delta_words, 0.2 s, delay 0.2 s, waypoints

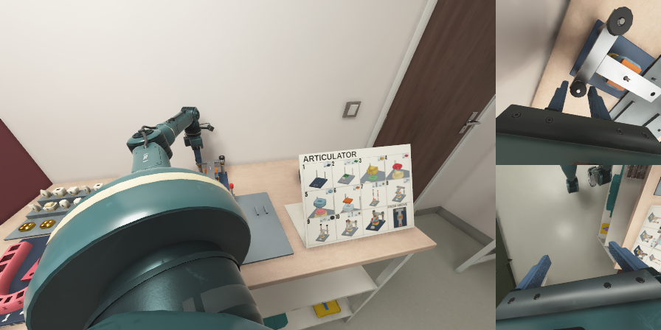R 386 140 -36, 0 100 0, -50 0 86, 110. L -238 396 687, 0 100 0, 44 0 -90, 38. Base. Head 60 32. Camera 513, 0 53 85, 100 0 0

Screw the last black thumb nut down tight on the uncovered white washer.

R right 0 L right 0 tipaway 0 close 15 B499500500 E499500
